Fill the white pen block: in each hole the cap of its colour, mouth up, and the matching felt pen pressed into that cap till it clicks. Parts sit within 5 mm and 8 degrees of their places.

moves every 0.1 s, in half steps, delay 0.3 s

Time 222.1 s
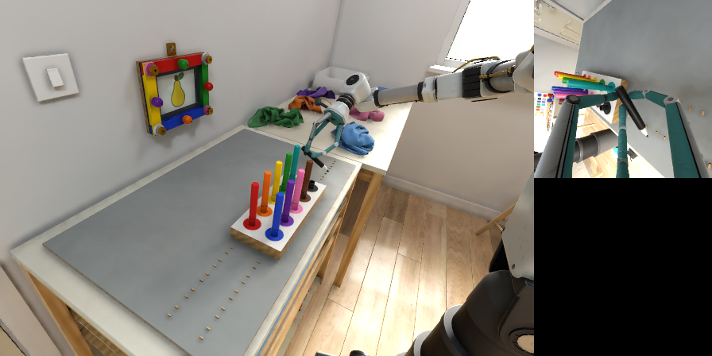C534 R545605454444559442547580537021t500484699i516510699m486507698e650536439

R499462450490480548500
R500458448490480548500
R500456441493480548500
R501454436495480549500
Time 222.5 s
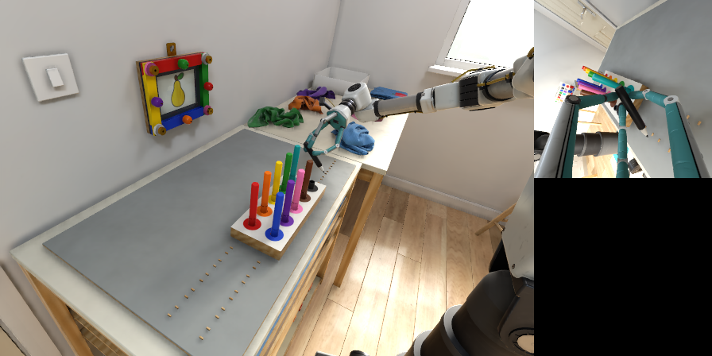C534 R545599447439539431521592534021t500484699i516510699m486507698e650541437

R501452429496480550500i494497499m504501500
R502452423497482548500
R505456422498482547500
R509464427502484542500
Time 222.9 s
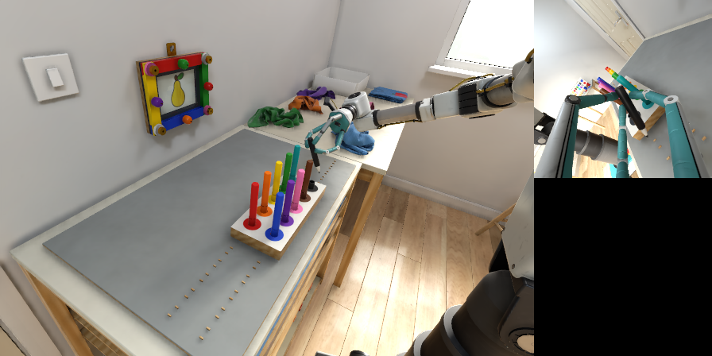C534 R545591438439520423492595531021t500484699i516510699m486507698e651546434

R510476444502488534500
R508490462501492524500
R507502478
R503510488500496507500
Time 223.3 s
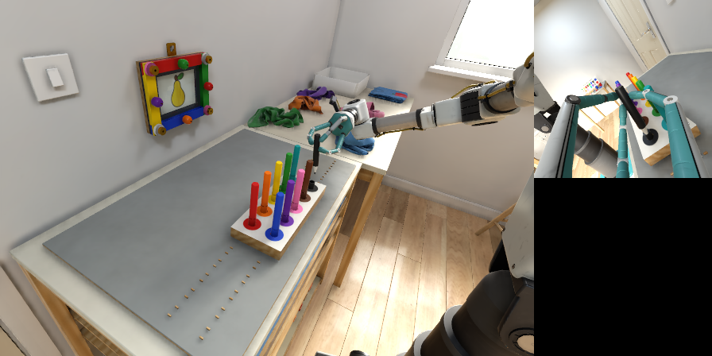C534 R545584426443505418466589529021t500484699i516510700m486508699e653549431

R502514494
R500512496m503499499
hold
hold
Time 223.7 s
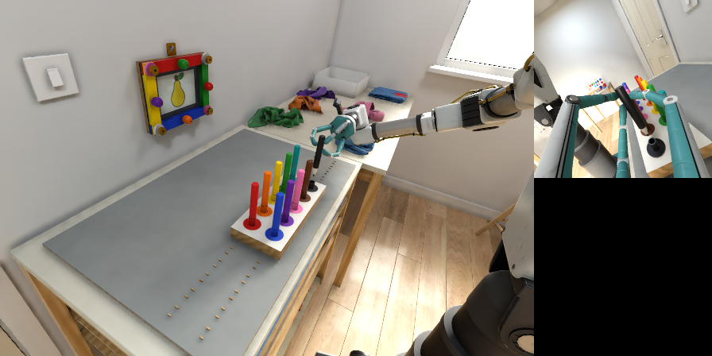C534 R547584423446501416458586528021t500484699i516510700m486508699e652552430

hold
hold
R499508497503500499500
R499518497504500498500
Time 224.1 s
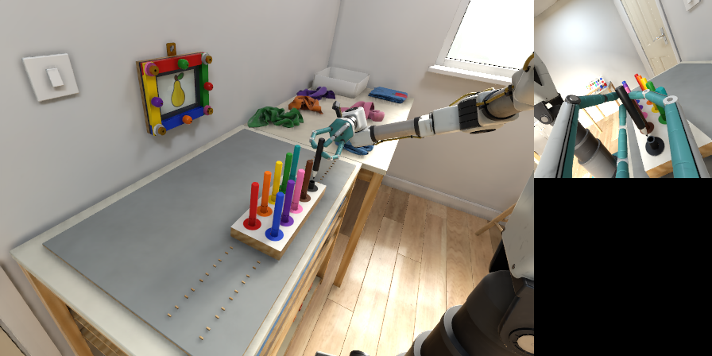C534 R547586423446501416458586528020t500484699i516510700m486507699e652553430

R499528497
R499534497
R499540497
R499540497
R501534498
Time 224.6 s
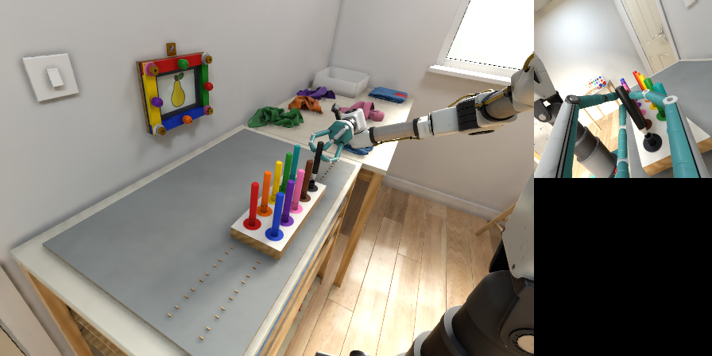C534 R546590423446502416458586529020t500484699i516510700m486507699e650555429

R502526497
hold
hold
hold
